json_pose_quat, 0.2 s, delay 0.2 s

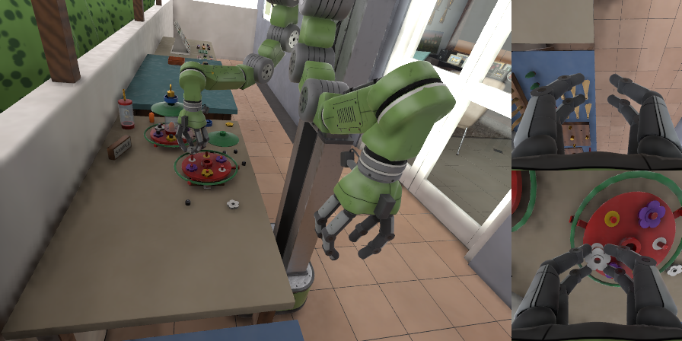R 390 39 102, 0 0 -100, -82 57 0, 16, tips 19 -14 146, 18 18 146, -18 17 146, -18 -16 146. L 134 655 269, 0 0 -100, -100 3 0, 36, tips 18 26 146, 18 -26 146, -18 -26 146, -18 26 146. Base. Camera 390 944 611, -22 -81 -54, -97 18 13
{"right": {"position": [0.390, 0.039, 0.102], "rotation": [0.000, 0.464, -0.886, 0.000], "gripper": 0.016, "thumb": [0.019, -0.014, 0.146], "index": [0.018, 0.018, 0.146], "middle": [-0.018, 0.017, 0.146], "ring": [-0.018, -0.016, 0.146]}, "left": {"position": [0.134, 0.655, 0.269], "rotation": [0.001, 0.696, -0.718, 0.000], "gripper": 0.036, "thumb": [0.018, 0.026, 0.146], "index": [0.018, -0.026, 0.146], "middle": [-0.018, -0.026, 0.146], "ring": [-0.018, 0.026, 0.146]}, "base": [0.000, 0.000, 0.000]}

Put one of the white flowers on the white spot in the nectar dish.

{"right": {"position": [0.391, 0.038, 0.071], "rotation": [0.001, 0.460, -0.888, 0.000], "gripper": 0.001, "thumb": [0.018, -0.001, 0.141], "index": [0.018, -0.002, 0.138], "middle": [-0.018, -0.003, 0.138], "ring": [-0.018, 0.003, 0.139]}, "left": {"index": [0.018, -0.026, 0.147], "middle": [-0.018, -0.026, 0.147], "ring": [-0.018, 0.026, 0.147]}}
